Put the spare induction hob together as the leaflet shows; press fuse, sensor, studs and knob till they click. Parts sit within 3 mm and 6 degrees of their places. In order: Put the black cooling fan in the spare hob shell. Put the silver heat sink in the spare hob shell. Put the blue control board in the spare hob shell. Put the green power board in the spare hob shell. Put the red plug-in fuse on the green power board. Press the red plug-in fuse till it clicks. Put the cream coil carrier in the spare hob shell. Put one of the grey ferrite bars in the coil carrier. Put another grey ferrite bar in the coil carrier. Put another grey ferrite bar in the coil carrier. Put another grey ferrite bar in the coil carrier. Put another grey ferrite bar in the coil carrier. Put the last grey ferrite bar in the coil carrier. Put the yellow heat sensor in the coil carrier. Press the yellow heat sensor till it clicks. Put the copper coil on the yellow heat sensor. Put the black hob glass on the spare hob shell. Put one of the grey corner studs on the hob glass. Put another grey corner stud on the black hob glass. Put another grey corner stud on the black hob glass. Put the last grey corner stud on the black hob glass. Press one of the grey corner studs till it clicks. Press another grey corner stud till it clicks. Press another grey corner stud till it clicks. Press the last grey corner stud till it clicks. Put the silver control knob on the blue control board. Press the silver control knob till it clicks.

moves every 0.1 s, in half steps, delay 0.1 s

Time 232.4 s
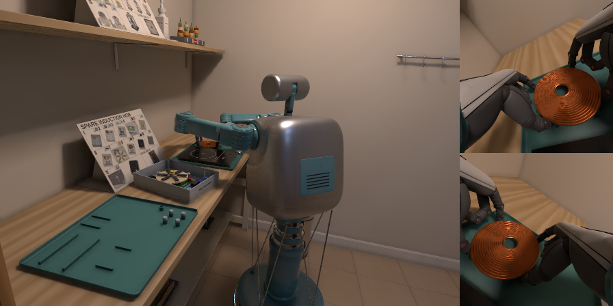C519 R489627659475597505518499598043t511505624i520590625m505534576e570578628 L461627661526597501498501400044t511495624i519406625m506465576e451574566

R495482497 L511484501
R495482497 L510484499
L510488499
hold
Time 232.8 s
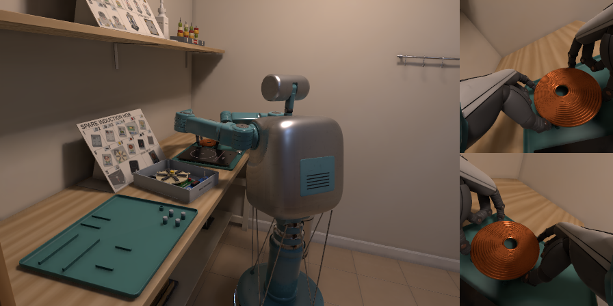C519 R489624658475597505519499598043t510504624i520590625m505534576e570576628 L461623661526597501498501400045t511496624i519407625m506465576e451572565

R494496500
hold
hold
hold
R495486497 L511488501500502500500
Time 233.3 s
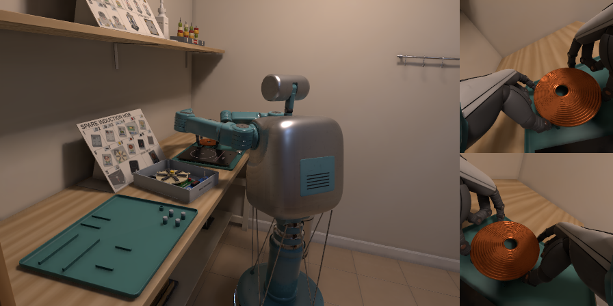C519 R489623659475597505519499598043t510504624i520590625m505534576e570576628 L461623661526597501498501400045t511496624i519407625m506465576e451572565

R495474497499496503500 L510476499
R497462499497494503500 L511460495498500501500
R499454498497490503500 L514452491496496501500
R503452495497482503500e523470520 L518452484496488501500e497458482
